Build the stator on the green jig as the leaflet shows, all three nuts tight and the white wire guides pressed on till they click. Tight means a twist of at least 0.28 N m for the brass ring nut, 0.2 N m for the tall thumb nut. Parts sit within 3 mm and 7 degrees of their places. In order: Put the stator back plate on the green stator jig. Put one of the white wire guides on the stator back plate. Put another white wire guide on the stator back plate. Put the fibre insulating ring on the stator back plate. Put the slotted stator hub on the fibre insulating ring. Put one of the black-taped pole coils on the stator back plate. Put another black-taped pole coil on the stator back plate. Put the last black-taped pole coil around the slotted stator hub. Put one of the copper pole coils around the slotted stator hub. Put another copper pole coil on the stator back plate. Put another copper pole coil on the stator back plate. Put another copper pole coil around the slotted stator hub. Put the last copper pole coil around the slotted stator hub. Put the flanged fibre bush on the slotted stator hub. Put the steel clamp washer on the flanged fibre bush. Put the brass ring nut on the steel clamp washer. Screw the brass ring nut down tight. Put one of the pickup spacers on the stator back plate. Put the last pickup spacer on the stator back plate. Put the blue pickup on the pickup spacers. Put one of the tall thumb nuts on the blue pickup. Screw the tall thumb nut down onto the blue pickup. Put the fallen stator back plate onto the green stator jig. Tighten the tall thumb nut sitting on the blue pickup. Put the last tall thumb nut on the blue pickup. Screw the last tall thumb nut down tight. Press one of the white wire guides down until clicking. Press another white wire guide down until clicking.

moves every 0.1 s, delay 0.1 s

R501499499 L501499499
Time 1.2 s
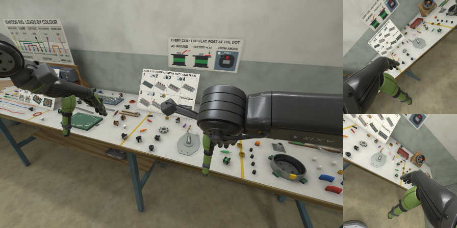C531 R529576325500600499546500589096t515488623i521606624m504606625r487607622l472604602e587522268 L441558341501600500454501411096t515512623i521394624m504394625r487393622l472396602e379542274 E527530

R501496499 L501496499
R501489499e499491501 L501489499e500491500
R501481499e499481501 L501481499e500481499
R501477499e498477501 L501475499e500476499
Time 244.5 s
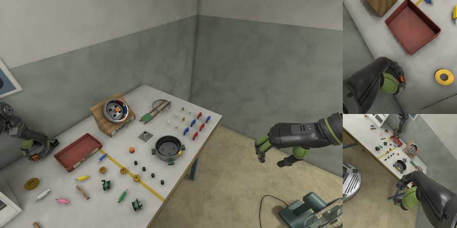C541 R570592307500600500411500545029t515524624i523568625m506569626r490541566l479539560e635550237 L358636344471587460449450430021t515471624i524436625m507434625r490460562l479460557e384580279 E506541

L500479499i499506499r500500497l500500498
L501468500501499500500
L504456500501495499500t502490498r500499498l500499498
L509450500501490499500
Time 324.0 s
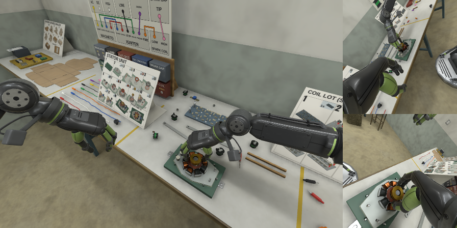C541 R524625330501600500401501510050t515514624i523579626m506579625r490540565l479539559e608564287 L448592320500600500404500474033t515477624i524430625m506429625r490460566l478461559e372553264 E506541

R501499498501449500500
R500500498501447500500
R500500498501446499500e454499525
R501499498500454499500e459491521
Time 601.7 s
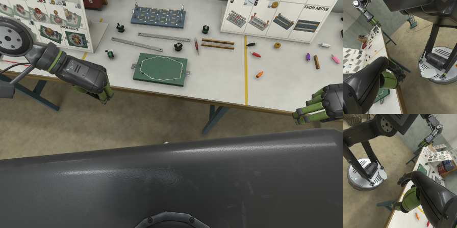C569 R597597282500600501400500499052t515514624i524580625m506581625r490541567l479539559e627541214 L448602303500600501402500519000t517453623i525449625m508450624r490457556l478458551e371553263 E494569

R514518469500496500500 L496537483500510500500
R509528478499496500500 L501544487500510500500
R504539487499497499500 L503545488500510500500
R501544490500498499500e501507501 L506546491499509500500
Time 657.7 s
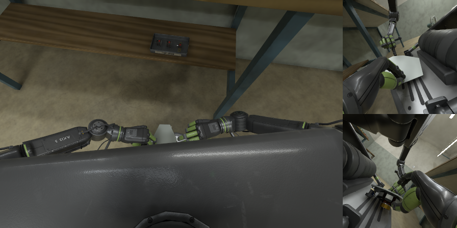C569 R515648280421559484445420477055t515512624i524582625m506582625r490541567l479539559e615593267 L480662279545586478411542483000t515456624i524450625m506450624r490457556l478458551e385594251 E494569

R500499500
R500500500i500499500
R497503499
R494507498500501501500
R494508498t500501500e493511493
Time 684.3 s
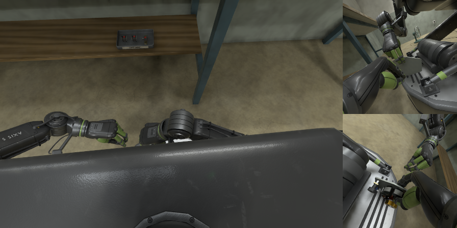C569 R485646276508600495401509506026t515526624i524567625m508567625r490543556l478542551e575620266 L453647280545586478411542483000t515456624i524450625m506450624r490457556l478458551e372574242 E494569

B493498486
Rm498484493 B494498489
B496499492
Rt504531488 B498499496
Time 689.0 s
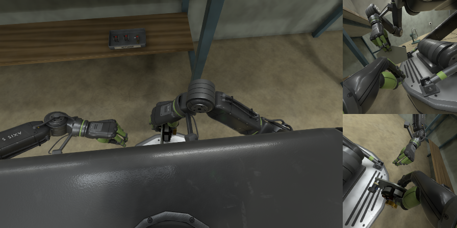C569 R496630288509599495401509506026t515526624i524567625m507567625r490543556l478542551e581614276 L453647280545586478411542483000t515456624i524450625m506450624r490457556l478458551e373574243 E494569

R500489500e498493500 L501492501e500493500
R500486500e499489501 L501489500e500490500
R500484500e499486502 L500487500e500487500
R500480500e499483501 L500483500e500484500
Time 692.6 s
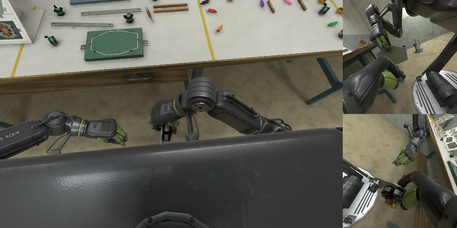C569 R496628288509600495401509506026t516526624i524567625m507567625r490543556l478542551e580616276 L454645280545586478411542483000t515456624i524450625m506450624r490457556l478458551e372574242 E494569

R501476500e499479502 L501479500e500480500
R501476499e499479502 L501479500e500480500
R501476499e499479501 L501479499e500480500
R501475500e498479501 L501478499e500479500
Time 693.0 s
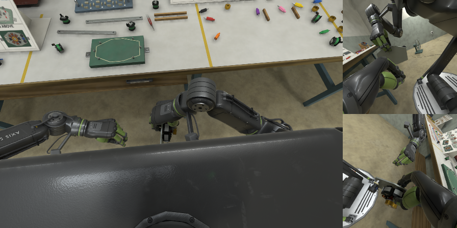C569 R496628288509600495401509506026t516526624i524567625m507567625r490543556l478542551e580616276 L453646280545586478411542483000t515456624i524450625m506450624r490457556l478458551e372575242 E494569

R501476500e499479501 L501479500e500479500
R500478500e500479501 L501481500e501481501
R500481500e501480499 L501484500e501483501
R501485499e500485499 L500488499e501487500
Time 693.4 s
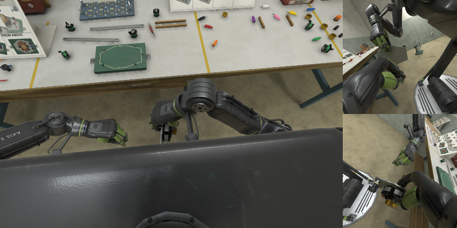C569 R496629288508600495401509506026t516526624i524567625m507567625r490543556l478542551e580616276 L454647280545586478411542483000t515456624i524450625m506450624r490457556l478458551e372575242 E494569

R501488499e499491501 L500491499e500491500
R501490499e498495503 L501493499
Rt503531488
R501495500 L501498500
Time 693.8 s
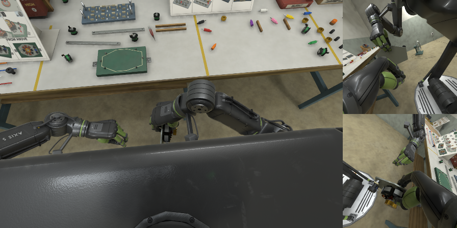C569 R496630288509599495401509506026t516526624i524567625m507567625r490543556l478542551e581615275 L453647280545586477411542483000t515456624i524450625m506450624r490457556l478458551e373574242 E494569

hold
hold
hold
E500499
E500484
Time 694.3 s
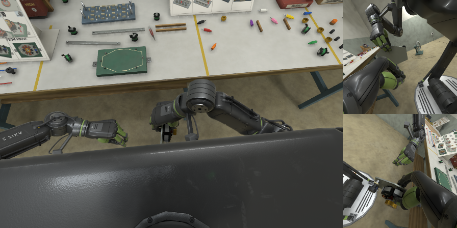C569 R496630288509599495401509506026t516526624i524567625m507567625r490543556l478542551e581615275 L453647280545586477411542483000t515456624i524450625m506450624r490457556l478458551e373574242 E494569

E500457
E500430
E500418
E500429
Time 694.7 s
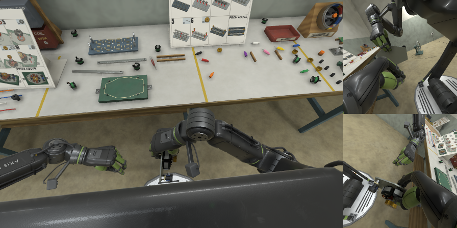C558 R496633285509599495401509506026t516526624i524567625m507567625r490543556l478542551e581617271 L453650276545586477411542483000t515456624i524450625m506450624r490457556l478458551e373577239 E494557

E500455
hold
hold
hold
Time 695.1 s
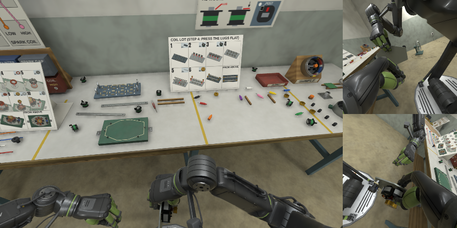C546 R496636282509599495401509506026t516526624i524567625m507567625r490543556l478542551e581621268 L453654273545586477411542483000t515456624i524450625m506450624r490457556l478458551e373581236 E494546

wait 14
Ri498485496
hold
Ri498484495
hold
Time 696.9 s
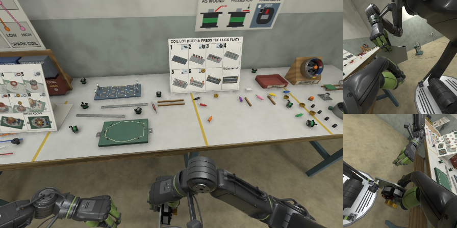C546 R496636281509599495401509506026t516526624i524568626m507567625r490543556l478542551e581621268 L453654273545586477411542483000t515456624i524450625m506450624r490457556l478458551e373581236 E494546

hold
hold
hold
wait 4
R501492501
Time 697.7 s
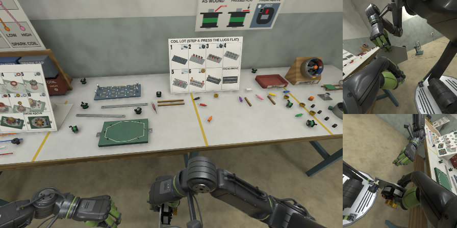C546 R496636281509599495401509506026t516526624i525567626m507567625r490543556l478542551e581621268 L453654273545586477411542483000t515456624i524450625m506450624r490457556l478458551e373581236 E494546

R503488502500499500500
R504482504
R506477506500498500500
R507471509500497501500
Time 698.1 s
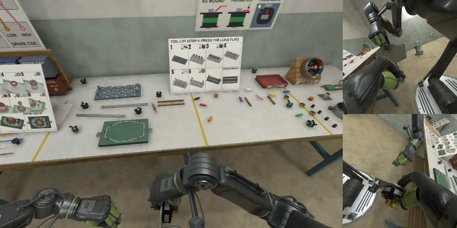C546 R497633283509599495401509505026t516526624i525567626m507567625r490543556l478542551e580620271 L453654273545586477411542483000t515456624i524450625m506450624r490457556l478458551e373581236 E494546

R508467512500497501500
R508466514500497500500
R508467516500496500500e500478533
R508470518500496500500e507473534
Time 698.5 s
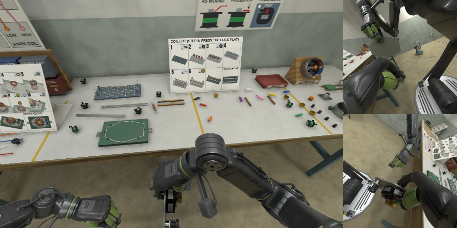C546 R500621288508600495400508500026t516526624i525567626m507567625r490543556l478542551e579616280 L453654273545586477411542483000t515456624i524450625m506450624r490457556l478458551e373581235 E494546

R507472521500497500500e509471531
R507475524500497500500e506475525
R507478527500497500500
R506481529500497501500
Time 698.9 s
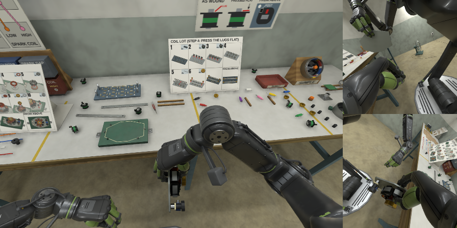C546 R503610297508600496400508494026t516526624i525567626m507567625r490543556l478542551e582605292 L453654273545586477411542483000t515456624i524450625m506450624r490457556l478458551e373581235 E494546

R506483531500497501500
R506486532501497500500t504531488
R506488533501497500500
R505490534500496500500
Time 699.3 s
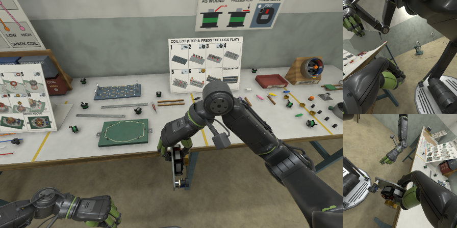C546 R505605311507600496401507490026t516526624i525567626m507567625r490543556l478542551e582599297 L453654273545586477411542483000t515456624i524450625m506450624r490457556l478458551e373581235 E494546

R505492534500496500500
R506495534501497500500t503531488
R506496533501497501500
R506497532501497501500
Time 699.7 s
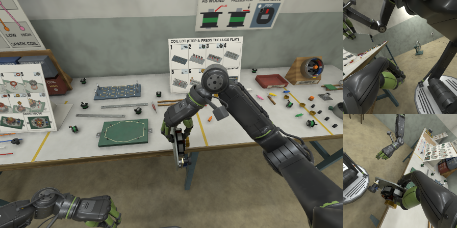C546 R508603327508600496401507484026t516526624i525567626m507567625r490543556l478542551e580594302 L453654273545586477411542483000t515456624i524450625m506450624r490457556l478458551e373581235 E494546

R506498533501497500500
R506500533501497500500
R506501532501496500500
R506501531501496500500
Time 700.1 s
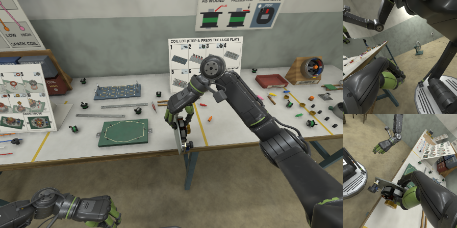C546 R510605342507600496402506479026t516526624i525567626m507567625r490543556l478542551e577589306 L453654272545586477411542483000t515456624i524450625m506450624r490457556l478458551e373581235 E494546

R506501529501497500500
R505501525501498500500
R504500520501498500500
R503498513
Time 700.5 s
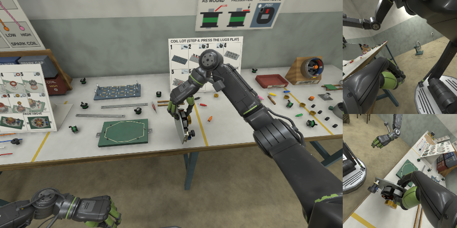C546 R512607355507600497403506475026t516526624i525567626m507567625r490543556l478542551e572584310 L453654272545586477411542483000t515456624i524450625m506450624r490457556l478458551e373581235 E494546

R503497508500499500500
hold
hold
R500495499501500500500
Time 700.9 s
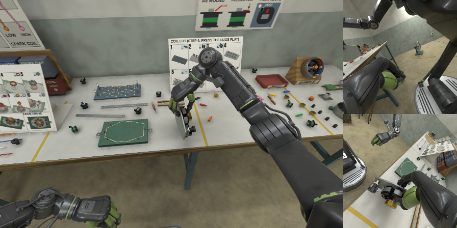C546 R513608359507600496404505473026t516526624i525567626m507567625r490543556l478542551e570581311 L453654272545586477411542483000t515456624i524450625m506450624r490457556l478458551e373581235 E494546

hold
Rm498485494
hold
R501495498
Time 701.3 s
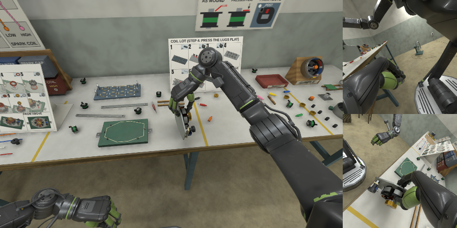C546 R513608360507600497404506473026t516526624i525567626m507567625r490543556l478542551e570581311 L453654272545586477411542483000t515456624i524450625m506450624r490457556l478458551e373581235 E494546

hold
hold
hold
hold
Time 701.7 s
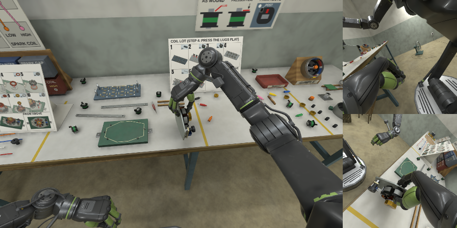C546 R513608360507600497404506473026t516526624i524567626m505567625r490543556l478542551e570582311 L453654272545586477411542483000t515456624i524450625m506450624r490457556l478458551e373581235 E494546

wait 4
Rt503531488i497484495
hold
hold
Rt502531488
hold
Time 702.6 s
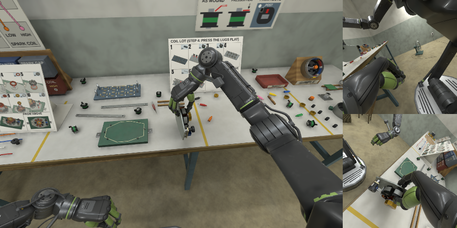C546 R513608360507600497404506473026t516526624i523568626m505567625r490543556l478542551e570582311 L453654272545586477411542483000t515456624i524450625m506450624r490457556l478458551e373581235 E494546

hold
hold
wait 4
Rt502531488
hold
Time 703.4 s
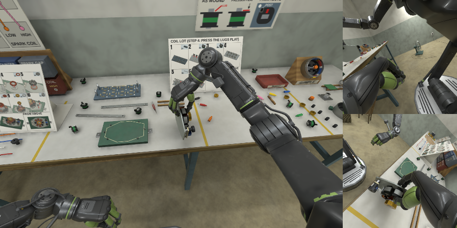C546 R513608360507600497404506473026t515526624i523568626m505567625r490543556l478542551e570582311 L453654272545586477411542483000t515456624i524450625m506450624r490457556l478458551e373581235 E494546

hold
hold
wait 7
Rt502531488
hold
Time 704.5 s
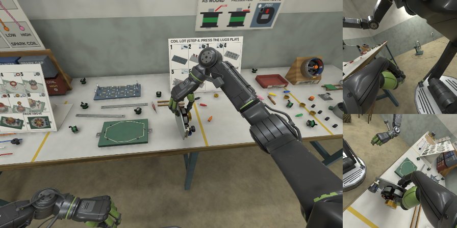C546 R513608359507600497404506473026t515526624i523568626m505567625r490543556l478542551e570582311 L453654272545586477411542483000t515456624i524450625m506450624r490457556l478458551e373581235 E494546

hold
hold
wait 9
R501499499
R501504499
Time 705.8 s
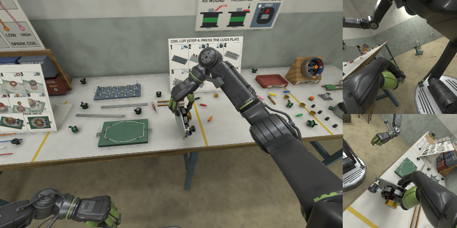C546 R513608360507600497404506473026t514526624i523567626m505567625r490543556l478542551e570582311 L453654272545586477411542483000t515456624i524450625m506450624r490457556l478458551e373581235 E494546

R501510499
R501512499
R501510499
R500505499
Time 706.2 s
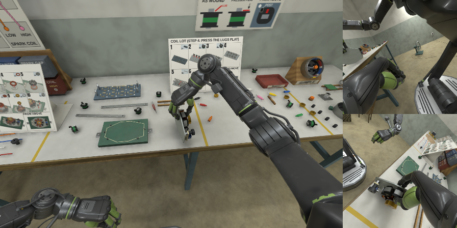C546 R513615360507600497404506473026t514526624i523567626m505567625r490543556l478542551e570584310 L453654272545586477411542483000t515456624i524450625m506450624r490457556l478458551e373581235 E494546

R500502498
R501500498m501485493
R501501498
R501503499
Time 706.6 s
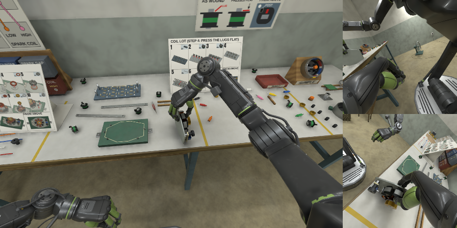C546 R513616360506600497404505473026t514526624i523567625m506567625r490543556l478542551e570585310 L453654272545586477411542483000t515456624i524450625m506450624r490457556l478458551e373581235 E494546

hold
Rm499486494
hold
hold
hold
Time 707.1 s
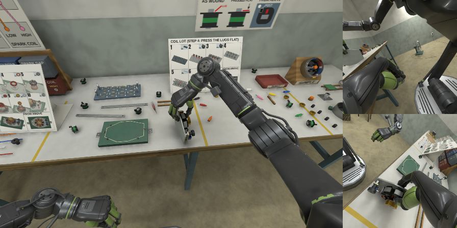C546 R513616360506600498404505473026t514526624i523567625m507567624r490543556l478542551e570585310 L453654273545586477411542483000t515456624i524450625m506450624r490457556l478458551e373581235 E494546

Rt503531488
hold
hold
hold
hold
Rt504532488
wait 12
Rt504532488
hold
hold
R501499499
R500496499
R496495496502496496500t504532488
R492495492504492492500
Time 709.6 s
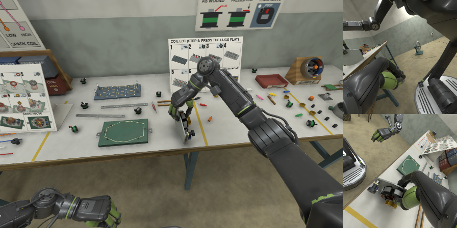C546 R513616360507600497404506472026t515526624i523567625m507567624r490543556l478542551e569585310 L453654273545586477411542483000t515456624i524450625m506450624r490457556l478458551e373581235 E494546

R489496491505489490500
R489497492505488491500
R492498494504490493500
R495499495503491494500
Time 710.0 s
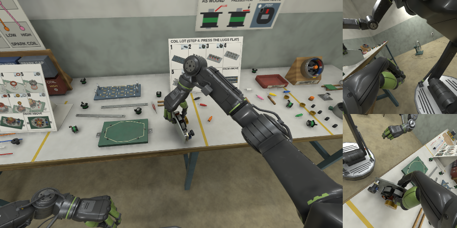C546 R509616357521598507412522458026t515526624i523567625m507567624r490543556l478542551e565582312 L453654272545586477411542483000t515456624i524450625m506450624r490457556l478458551e373581235 E494546

R496499495503492495500
R496500494503493496500m499486495e497495503
R497500494503492496500e500492503
R498500494504491496500e499493503
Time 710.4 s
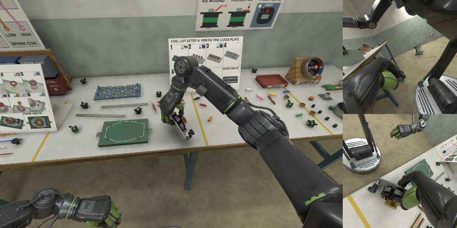C546 R506616356527595514420530449026t515526624i523567625m507567625r490543556l478542551e562580313 L454654272545586477411542483000t515456624i524450625m506450624r490457556l478458551e373581235 E494546

R497500494504491496500i499485495
R497500494503492496500e498494502
R498500493503491496500m499486494e501491503
R499500492504490496500
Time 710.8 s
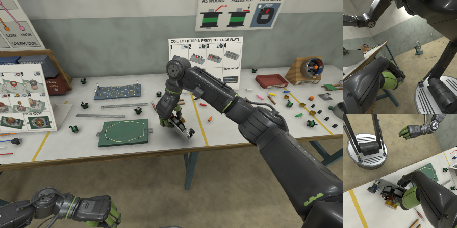C546 R505616354530592523429538440026t515526624i524567625m507567625r490543556l478542551e562577314 L454654273545586477411542483000t515456624i524450625m506450624r490457556l478458551e373581235 E494546

R499500492504490496500
R499500493504490496500
R499501493504490497500
R500501492505490497500
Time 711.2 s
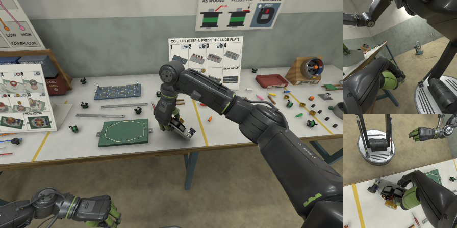C546 R504617352531589534442546433026t515526624i524567625m507567625r490543556l478542551e562576315 L454654273545586477411542483000t515456624i524450625m506450624r490457556l478458551e373581235 E494546

R501501492505490497500
R501500492504490497500
R502500492504490497500
R502501491505490497500
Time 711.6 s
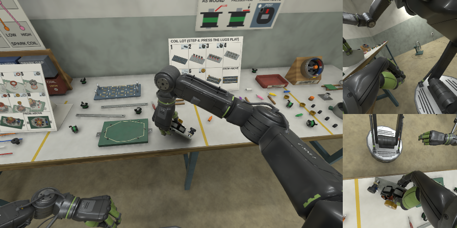C546 R504618349529584545455554428026t515526624i524567625m507567625r490543556l478542551e563576315 L454654273545586477411542483000t515456624i524450625m506450624r490457556l478458551e373581235 E494546

R502501491505490498500
R503501492505490498500
R504501492505490498500t504531488m499485494
R504501492505490498500
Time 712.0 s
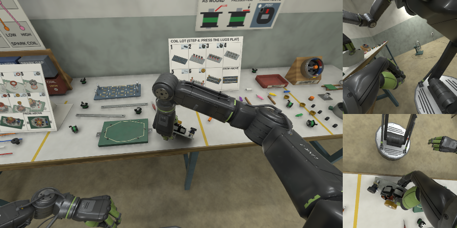C546 R505619346525579556469561427026t515527624i524567625m507567625r490543556l478542551e565577314 L454654273545586477411542483000t515456624i524450625m506450624r490457556l478458551e373581235 E494546

R504501492505490498500
R504501492506490499500i497484495
R505501492506490499500
R506501493505490499500t503530488
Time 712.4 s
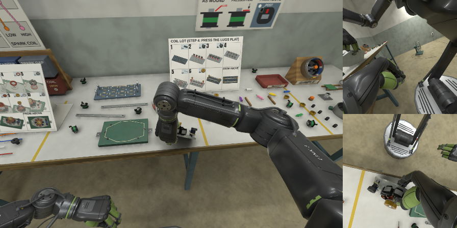C546 R506620343517574566482568429026t515527624i524568625m506568625r490543556l478542551e569578313 L454654273545586477411542483000t515456624i524450625m506450624r490457556l478458551e373581235 E494546

R506501493505491499500
R506501493506491499500i499483495
R506501493506491500500
R506501493506491500500i498483495
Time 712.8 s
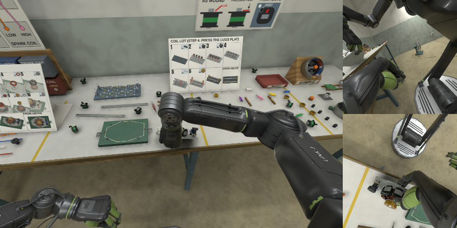C546 R508621341508568573493574433026t515527624i524568626m506568625r490543556l478542551e574578312 L454654273545586477411542483000t515456624i524450625m506450624r490457556l478458551e373581235 E494546

R507501494506491500500t503529489m499484493
R507501494506491500500
R507501494506492500500
R507501494506492501500
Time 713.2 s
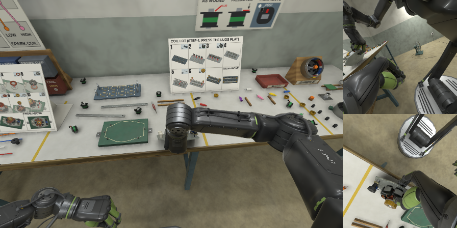C546 R510623339497561579503579439026t515527624i524568626m506568625r490543556l478542551e579579310 L453654273545586477411542483000t515456624i524450625m506450624r490457556l478458551e373581235 E494546

R507501495506493501500
R508502495506493501500
R509504495508490502500
R511506494511489502500
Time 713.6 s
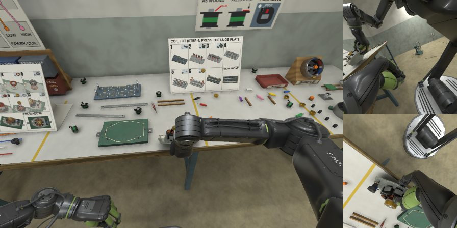C546 R512625337487554583508584447026t515527624i524568626m506568625r490543556l478542551e585580308 L453654273545586477411542483000t515456624i524450625m506450624r490457556l478458551e373581235 E494546

R511507493512491503500e523509483
R509507494511493503500
R506507494511496503500
R503507493511499504500
